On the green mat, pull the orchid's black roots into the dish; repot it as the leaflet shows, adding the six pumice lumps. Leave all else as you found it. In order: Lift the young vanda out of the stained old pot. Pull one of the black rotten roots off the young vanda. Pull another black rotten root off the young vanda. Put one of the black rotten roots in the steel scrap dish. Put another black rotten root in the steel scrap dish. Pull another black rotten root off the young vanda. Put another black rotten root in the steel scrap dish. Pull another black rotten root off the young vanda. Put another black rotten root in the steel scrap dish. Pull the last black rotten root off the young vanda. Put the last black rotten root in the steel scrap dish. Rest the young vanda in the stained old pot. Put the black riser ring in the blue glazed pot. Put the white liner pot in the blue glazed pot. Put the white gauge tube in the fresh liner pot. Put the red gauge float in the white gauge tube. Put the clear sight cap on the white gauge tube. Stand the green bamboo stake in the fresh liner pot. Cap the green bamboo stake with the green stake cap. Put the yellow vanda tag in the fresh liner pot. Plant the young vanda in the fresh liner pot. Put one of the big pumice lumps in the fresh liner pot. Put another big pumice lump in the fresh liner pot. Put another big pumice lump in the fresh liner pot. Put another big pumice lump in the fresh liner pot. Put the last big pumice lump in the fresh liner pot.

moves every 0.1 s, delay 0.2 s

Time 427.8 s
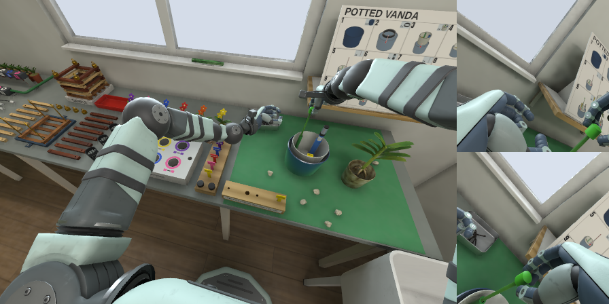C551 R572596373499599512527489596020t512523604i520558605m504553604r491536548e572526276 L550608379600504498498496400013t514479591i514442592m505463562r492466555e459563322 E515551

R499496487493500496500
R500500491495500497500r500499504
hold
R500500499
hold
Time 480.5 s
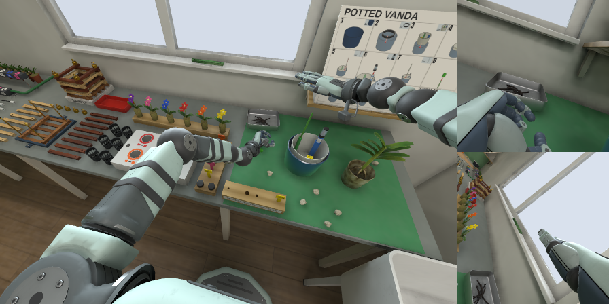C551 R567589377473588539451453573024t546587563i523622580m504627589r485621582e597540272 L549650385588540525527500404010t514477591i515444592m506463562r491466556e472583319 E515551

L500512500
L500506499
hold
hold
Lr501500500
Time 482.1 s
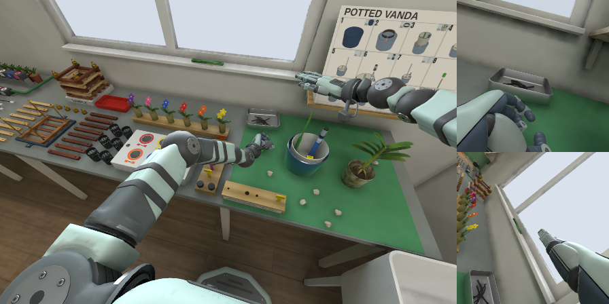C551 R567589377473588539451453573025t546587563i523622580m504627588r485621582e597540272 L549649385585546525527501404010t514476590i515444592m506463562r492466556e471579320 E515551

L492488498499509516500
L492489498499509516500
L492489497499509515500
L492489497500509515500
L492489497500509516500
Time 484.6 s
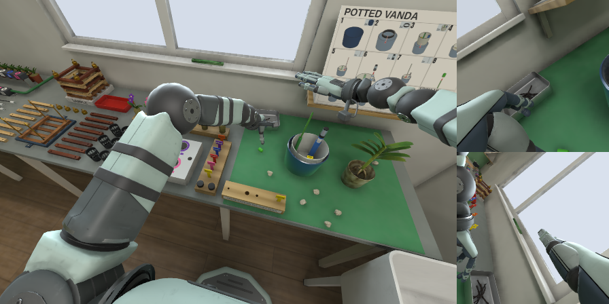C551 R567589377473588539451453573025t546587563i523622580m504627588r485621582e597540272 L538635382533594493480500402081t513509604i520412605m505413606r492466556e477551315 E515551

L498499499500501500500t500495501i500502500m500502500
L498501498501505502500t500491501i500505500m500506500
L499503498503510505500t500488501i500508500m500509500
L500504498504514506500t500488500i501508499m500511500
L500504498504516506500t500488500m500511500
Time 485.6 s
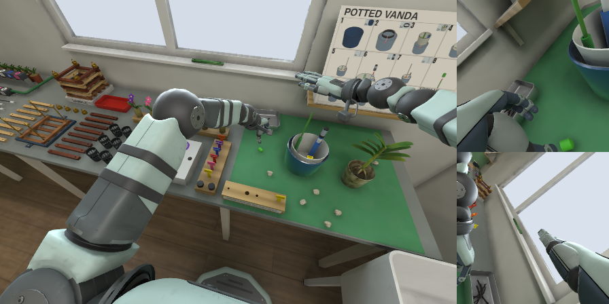C551 R567589377473588539451453573025t546587563i523622580m504627588r485621582e597540272 L538639381514599494445503417042t513486604i520431605m505433605r492466556e479554315 E515551

L499506497504516507500i500505500m500503500
L499510497503514506500t500501500i500501500m500501500
L499515497503511505500t501487498i499508499m500507498r499500499
L499521498502507503500t500499500i500501500m500501500r499500500
L499523499t500494499i500504499m500504499
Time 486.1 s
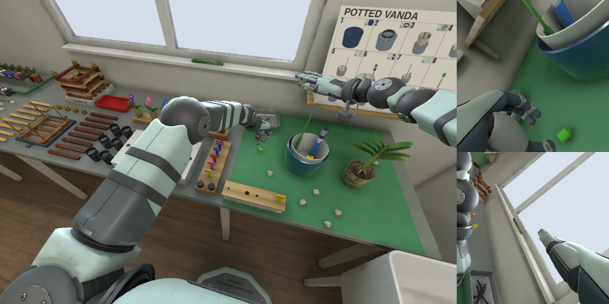C551 R567589377473588539451453573025t546587563i523622580m504627588r485621582e597540272 L537645380501600499424500435031t513483604i520439605m505439605r492466555e481559315 E515551

L498514499t499504501i500498501m500498501
L498504499i500499500
R498499498
hold
L499499499
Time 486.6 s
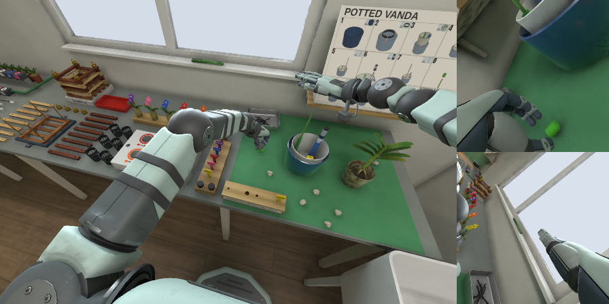C551 R567589377473588539451453573025t546587563i523622580m504627588r485621582e597540272 L537651380500600500422500437029t513481605i520440605m505440605r491466555e482565316 E515551

L501506500
L502512500
L502514499
L500511499
L499506498
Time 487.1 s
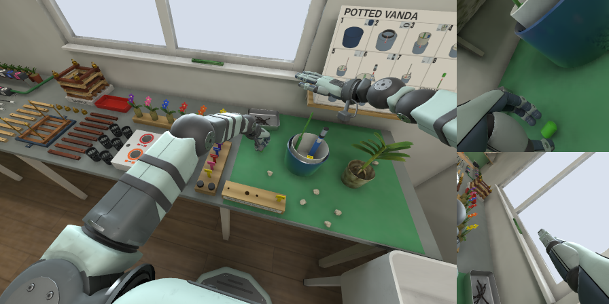C551 R567589377473588539451453573025t546587563i523622580m504627588r485621582e597540272 L538656381500600500423500437029t513482605i520440605m505440605r491466555e483570316 E515551

L499501498501500500500
L499499499
hold
hold
Lt500497500i500501500m500502500
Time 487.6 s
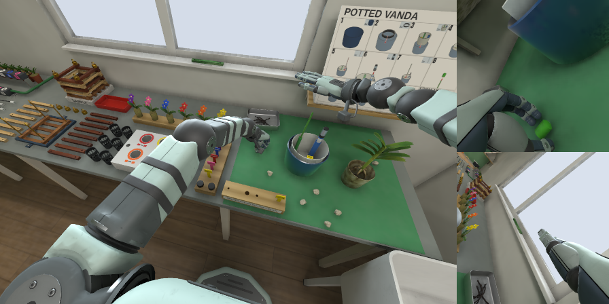C551 R567589377473588539451453573025t546587563i523622580m504627588r485621582e597540272 L538658381500600500422500437029t513482605i520440605m505440605r491466555e483572316 E515551

Lt500494500i500504500m500505500
Lt500494500
Lt500494500i500504500m500505500
Lt500495500i500504500m500505500
Lt500495500i500504500m500505500
Lt500495500i500504500m500505500
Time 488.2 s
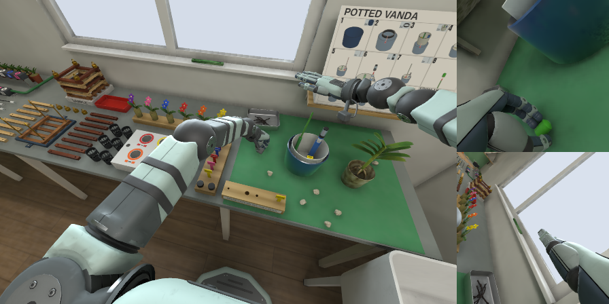C551 R567589377473588539451453573025t546587563i523622580m504627588r485621582e597540272 L538658381500600500423500437016t513474605i520445605m505446605r491466555e483572316 E515551

Lt500499500i500504501m500501500
Li500504500
Lt500495499i500500499m500503499
Lt501489497i500501499m500505498r500500499
Rm500501498 Lt501485495i499503498m500507497r500500497
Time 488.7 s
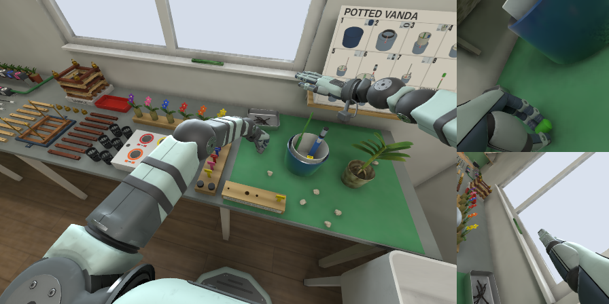C551 R567589377473588539451453573025t546587563i523622580m504628587r485621582e597540272 L538658381500600500423500437013t513474605i520449606m505448606r491466555e483572316 E515551

L499498498i499505498
Rm500502497 L499491498i499508498
Rm500502497 L498483498t502492497i498510497m500501500r500500498
L498479498r500500498
L499479499r500500498
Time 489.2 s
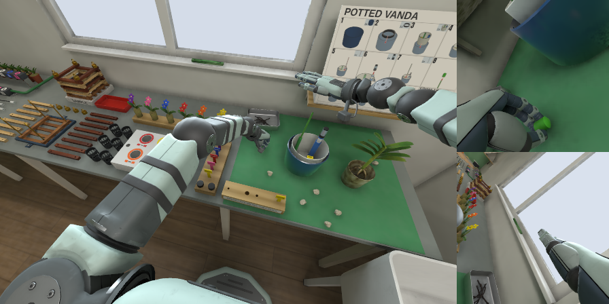C551 R567589377473588539451453573025t546587563i523622580m504627589r485621582e597540272 L538654381500600500422500437005t512468604i520446605m506453604r491466552e483568316 E515551

L499480499r500500498
L498482499
L498489499r500499498
hold
hold
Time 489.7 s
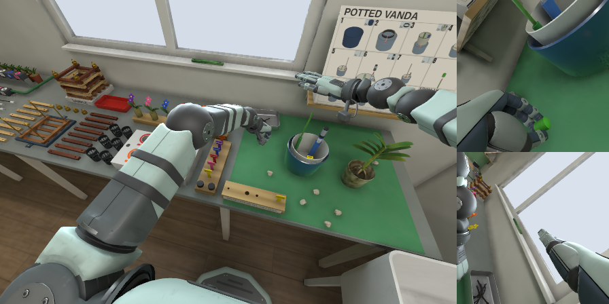C551 R567589377473588539451453573024t546587563i523622580m504626589r485621582e597540272 L538645381500600500422500437006t512468604i520447605m505453604r491466549e482561315 E515551

Lt503491497i499509497r500499498
Lm500497500
Lm501498500
Lm501498500
Lm501498499
hold
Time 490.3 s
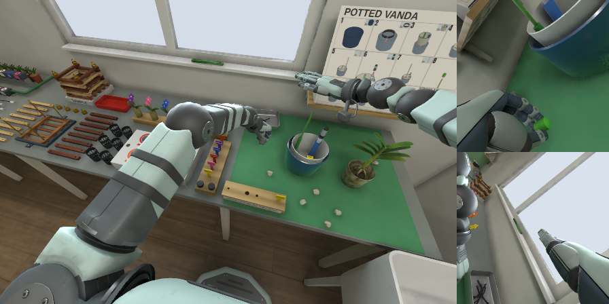C551 R567589377473588539451453573024t546587563i523622580m504626589r485621582e597540272 L538645381500600500422500437006t512468604i520447605m506452604r491464547e482561315 E515551

Lm501498499
Lm501498499
hold
hold
hold
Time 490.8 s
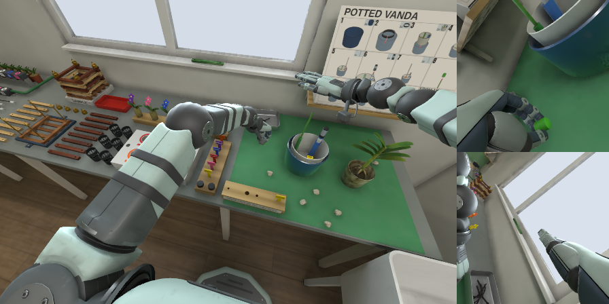C551 R567589377473588539451453573024t546587563i523622580m504626589r485621582e597540272 L538645381500600500422500437007t512468604i520447605m507450602r491464547e482561315 E515551

L499508498
L499518498
L499523499
L499521500
L499517499
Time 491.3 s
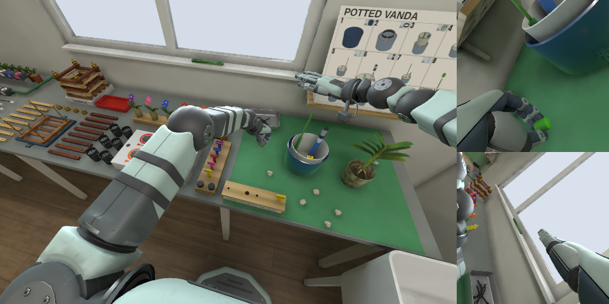C551 R567589377473588539451453573024t546587563i523622580m504627589r485621582e597540272 L538651381500600500422500437007t512468604i520447605m507450602r491464547e483566316 E515551

L499512498
hold
L499501498
hold
hold
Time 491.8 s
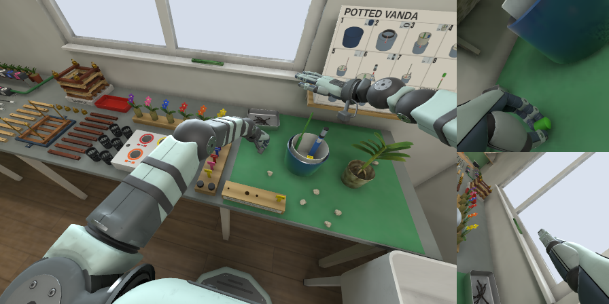C551 R567589377473588539451453573025t546587563i523622580m504627589r485621582e597540272 L538658381500600500423500437007t512468604i520447605m507450602r491464547e483572316 E515551

Lt502493498i499507498m500497501
Lt501498499i500502499m500499500
Lt500501500i500499500
hold
Lt500501500i499499500m500499500
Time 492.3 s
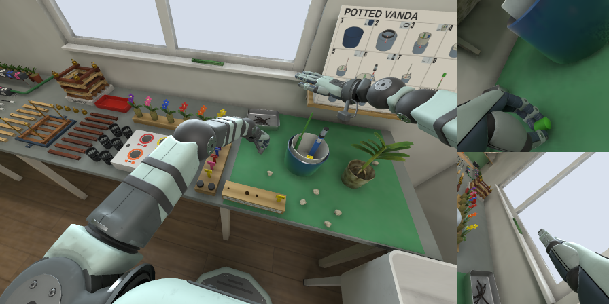C551 R567589377473588539451453573025t546587563i523622580m504627588r485621582e597540272 L538658381500600500423500437009t512469604i521446605m507448602r491464547e483572316 E515551

Lt500501500
Lt500503500i500497500m501496500
Lt500509500i500493500m500492501r500501502
Lt500513501i500491500m500487503r500502505
Lt501514501i500491500m499487503r500502506
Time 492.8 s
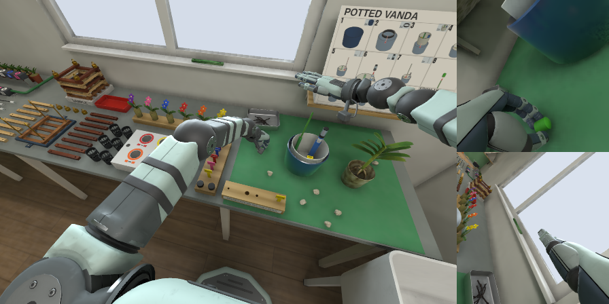C551 R567589377473588539451453573025t546587563i523622580m504627588r485621582e597540272 L538658381500600500423500437014t512471604i520444605m507446602r491464547e483572316 E515551

Li500495500m499491502r501501505
Lm499497501r500500504
Lm499500500
Lm499502500r500500502
L499498499
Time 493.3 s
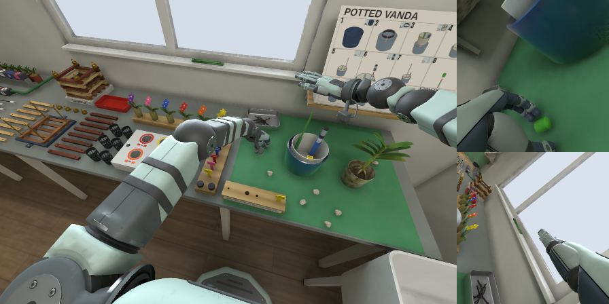C551 R567589377473588539451453573025t546587563i523622580m504627588r485621582e597540272 L538658381500600500423500437040t513486605i520434605m506433605r492466554e483572316 E515551

L498493499
Rm500502497 L498488498
L499486498
L499488498
L499492499
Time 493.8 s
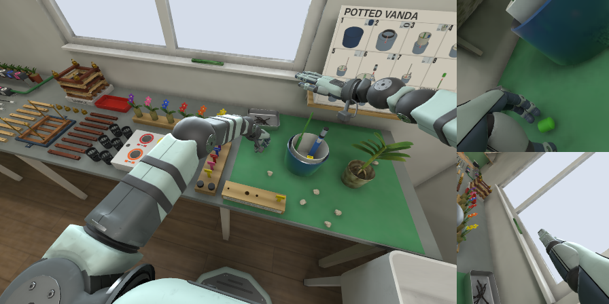C551 R567589377473588539451453573025t546587563i523622580m504627588r485621582e597540272 L538655381500600500423500437040t513487605i520434605m505434605r492466555e483568316 E515551

L498497499
hold
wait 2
Lt500503500i499496501m500504499
Lt500510500i497489501m499517490
Lt500518500i495482500m499527473
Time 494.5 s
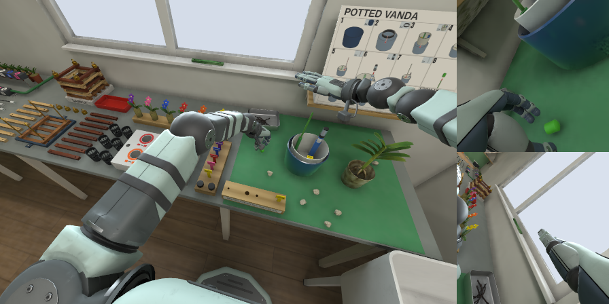C551 R567589377473588539451453573025t546587563i523622580m504627589r485621582e597540272 L538652381500600500422500437040t513487605i520434605m505435605r492466555e483567316 E515551

Lt500521499i495481498m500523465
Li495487497m501513471
Lt500508498m501502484
Lm500502494
Lm500500495
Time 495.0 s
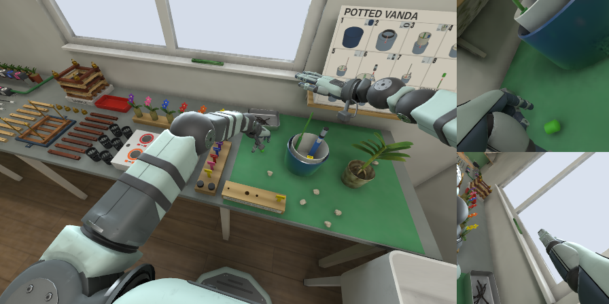C551 R567589377473588539451453573025t546587563i523622580m504627589r485621582e597540272 L538652381500600500422500437058t513509604i514412604m505463569r492466555e483567316 E515551

hold
hold
hold
hold
hold
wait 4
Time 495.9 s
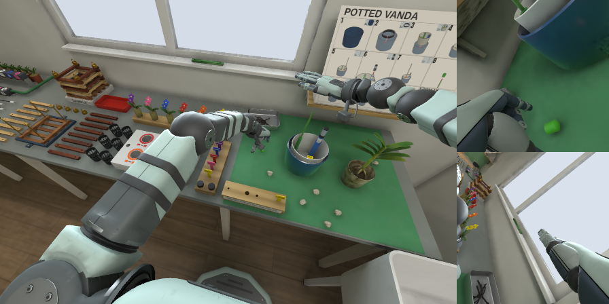C551 R567589377473588539451453573025t546587563i523622580m504627588r485621582e597540272 L538652381500600500422500437059t513510603i513414605m505463562r492466555e483567316 E515551

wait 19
L499499499500502500500t500495501i500501500
L500500499500504500500t500492501i500504500
Rm500502497 L500500498500506500500t500489501i500507500
L499500499500507500500t500489500i500508499
L500501499500508500500t500489500i500507499
L500501499500508500500t500489500i500507499
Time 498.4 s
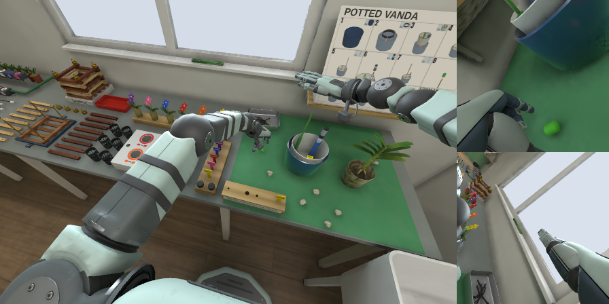C551 R567589377473588539451453573025t546587563i523622580m504627588r485621582e597540272 L539653381500600500417500444044t513500605i513423606m505463562r492466555e482570316 E515551

Rm500502497 L500501498500508500500t500488500i500508500
L500501498500508499500t500489500i500510500
L501501498499508499500t500496500
L501500498500508500500t501488498i501514498m500500499r500500499
L500500498500507500500t500502500i500501500m500501500r500499500
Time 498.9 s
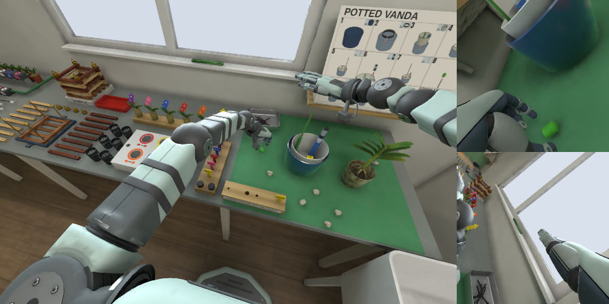C551 R567589377473588539451453573025t546587563i523622580m504627589r485621582e597540272 L540654381500600500410500457023t513485604i513435605m505463562r492466555e480578317 E515551

L499500498500505500500t499500500i500501500r500500501
L498502497500503500500t500494499i500507499r500500501
L499503496500502500500t502473492i503527491m500500498r500500498
L499504496t500499500i499500500m500499500r500500499
L499504497t499507502i499491502
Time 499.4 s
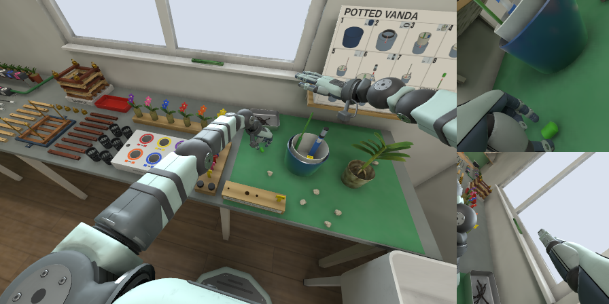C551 R567589377473588539451453573025t546587563i523622580m504627589r485621582e597540272 L540655382500600500406500465006t513475603i514449603m505464562r492466556e481589315 E515551

L499504496t499516504i498482505r500500501
L499503496500500499500t499508501i499491501m500500501
L498501496i500498500
hold
hold
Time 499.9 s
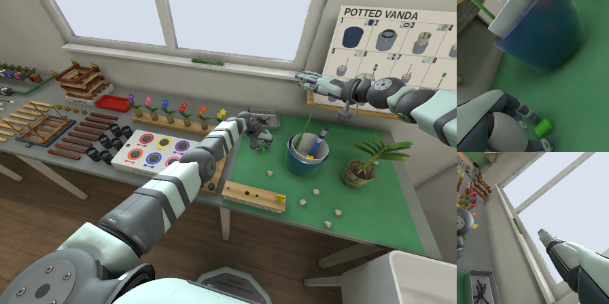C551 R567589377473588539451453573025t546587563i523622580m504627589r485621582e597540272 L540658382500600499406500465019t512482604i513439605m505463562r492466555e482593313 E515551

hold
L498498497
hold
hold
Lt501498500i500502500
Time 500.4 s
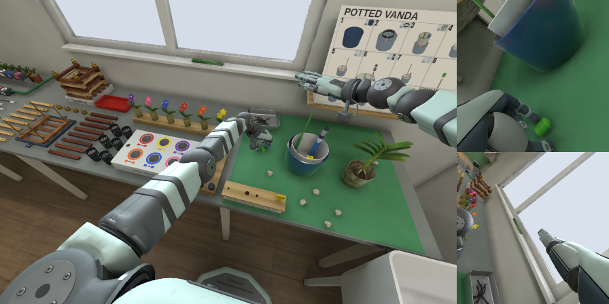C551 R567589377473588539451453573025t546587563i523622580m504627588r485621582e597540272 L540658382500600500406500465019t512482604i513439605m505463562r492466555e482593313 E515551

Lt501496500i500505500
hold
Lt500496500i500505500
Lt500497500i500505500
Lt500497500i500505500
Lt500497500i500505500
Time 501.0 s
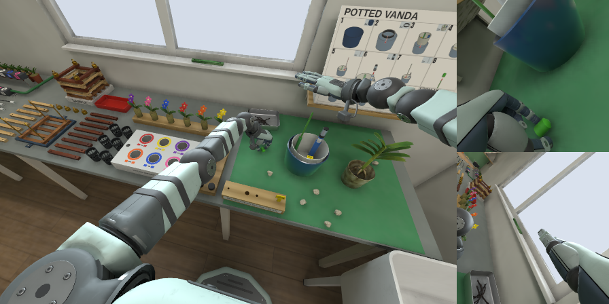C551 R567589377473588539451453573025t546587563i523622580m504627588r485621582e597540272 L540658382500600500406500465011t513478604i513445605m505463562r492466555e482593313 E515551

Lt500497500i501505500
Lt500497500i501505500
Lt500499500i500501500
Lt500497499i500505498m500500499
Lt500493498i501509497m500500497r500500498
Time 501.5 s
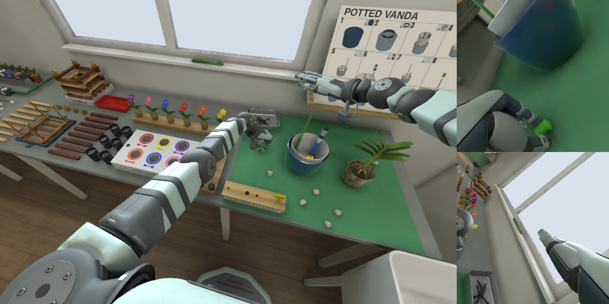C551 R567589377473588539451453573025t546587563i523622580m504627588r485621582e597540272 L540658382500600500406500465006t513475604i514450606m505463562r492466555e482593313 E515551

L498496496t500492498e499494503
L497490497t500491498m500500497r500500497e495478509
L496483497t501491498m500500497e492468511
L496480496r500500498
L497481496t501492498i501508497m500500497r500500498
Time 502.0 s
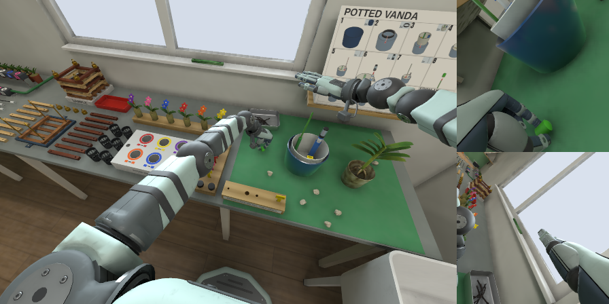C551 R567589377473588539451453573025t546587563i523622580m504627588r485621582e597540272 L540655382500600500406500465005t513474604i513451605m505463559r492466553e480584316 E515551

L498482497
L498485498m500500497r500500498
L499491498
Lm500500498r500500498
hold
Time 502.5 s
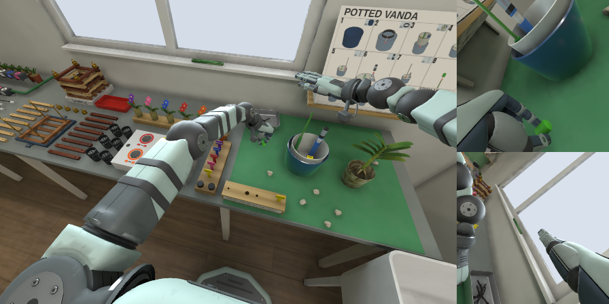C551 R567589377473588539451453573025t546587563i523622580m504627588r485621582e597540272 L540647382500600500406500465005t513474604i513451605m505463555r492466550e478574318 E515551

L498499497m500499498r500499498
hold
hold
hold
Rm500502497 Lr500499499
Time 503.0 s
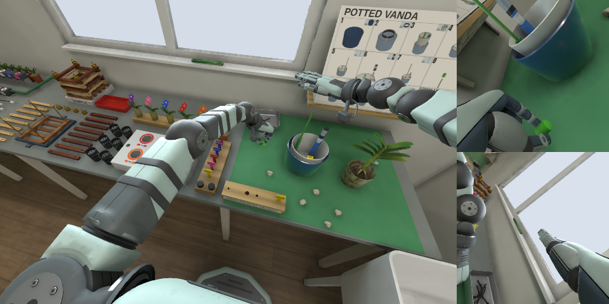C551 R567589377473588539451453573025t546587563i523622580m504627588r485621582e597540272 L540647381500600500406500465005t513474604i513451605m505462553r492465548e478574318 E515551

L498499497
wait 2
Rm500502497 L499494497497497497500
L499488497494494493500
L499484498492493489500
L499483498490492488500
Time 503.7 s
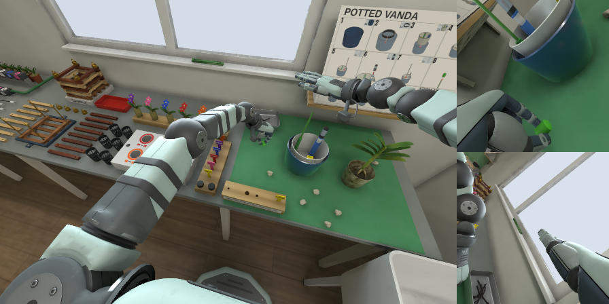C551 R567589377473588539451453573025t546587563i523622580m504627588r485621582e597540272 L540645381504600497408502462005t513474604i513451605m505462553r492464547e476572318 E515551

L500482498490491488500
L500482498490491487500
L500482498490491487500
L500483498490491488500
L500482498490492488500
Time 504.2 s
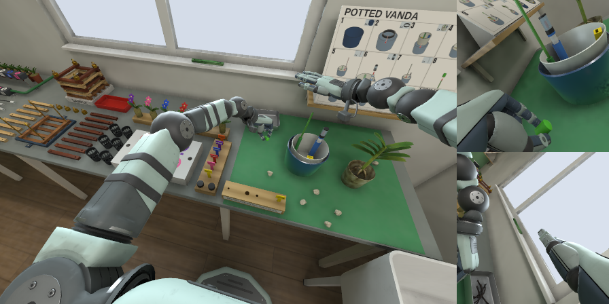C551 R567589377473588539451453573025t546587563i523622580m504627589r485621582e597540272 L541636381528594481417514446005t513474604i513451605m505462553r492464547e468570321 E515551

L500483497490492488500
L500483497490491487500
L500483498490491487500
L500483497490491488500
L501484497490491488500
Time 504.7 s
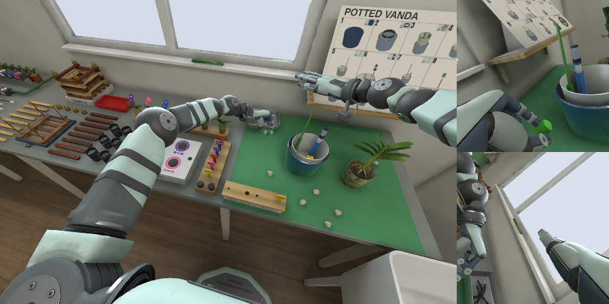C551 R567589377473588539451453573025t546587563i523622580m504627589r485621582e597540272 L543626380553580471431520430005t513474604i513451605m505462553r492464547e459569323 E515551

L501483498490491488500
L500484497490492488500
L501484497490492487500
L502484497490491487500
L504483496490491488500
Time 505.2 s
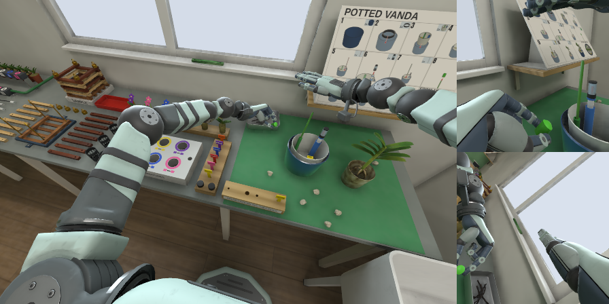C551 R567589377473588539451453573025t546587563i523622580m504627589r485621582e597540272 L544617380574559468449519416005t513474604i513451605m505462553r492464547e451569323 E515551

L506482495490491488500
L511481494490491488500
L516481493490491488500
L519480491490492488500
L521480490490492488500
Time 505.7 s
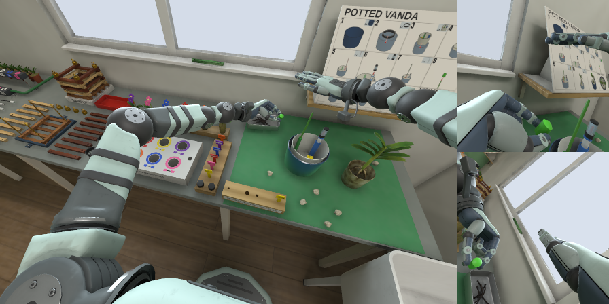C551 R567589377473588539451453573025t546587563i523622580m504627588r485621582e597540272 L549606378590534473468511406005t513474604i513451605m505462553r492464547e448570323 E515551

L521479490490491487500
L521480490490491488500e508508500
L522481491491491488500
L523484491491492489500
L523494492494495493500
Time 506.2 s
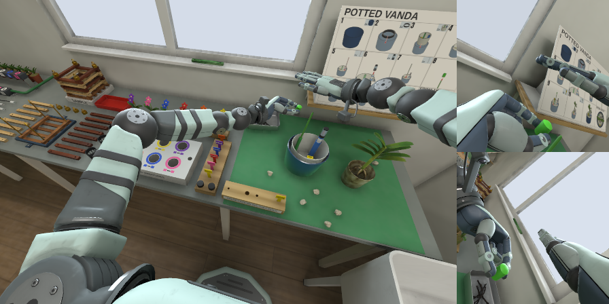C551 R567589377473588539451453573025t546587563i523622580m504627588r485621582e597540272 L561595374599508485485497401005t513474604i513451605m505462553r492464547e451572323 E515551

L521503494
L512505496
Lt502492498
hold
hold
